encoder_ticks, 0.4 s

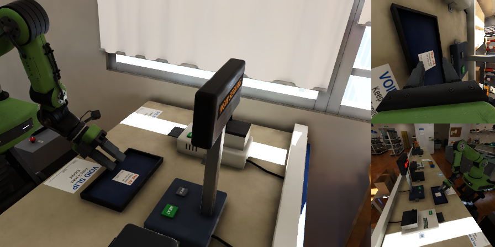R joints 0 54 11 133 -4 -56 84, 469 97 906, 75 21 -63, 65 0 76, 45. Torso joints 264. Camera 913 -547 1457, -30 83 -47, 93 37 6
2052,2657,2171,3563,2008,1409,3007,45,264

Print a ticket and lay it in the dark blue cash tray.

2045,2454,2168,3600,2028,1614,3028,84,264
